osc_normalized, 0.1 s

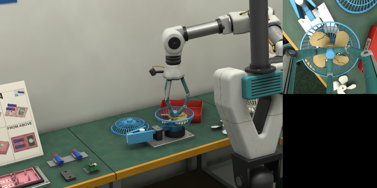R 494 36 909, 0 0 -100, 57 -82 0, 21, tips 0 -16 199, 15 9 199, -15 9 199. Camera -1064 831 1624, 87 -36 -34, -40 -91 -4

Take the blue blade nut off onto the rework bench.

[0.001, -0.002, 0.000, 0.001, -0.001, 0.342, 0.92, 0.000, 0.000, 0.000, 0.000, 0.000, 0.000, 0.000, 0.000, 0.000]
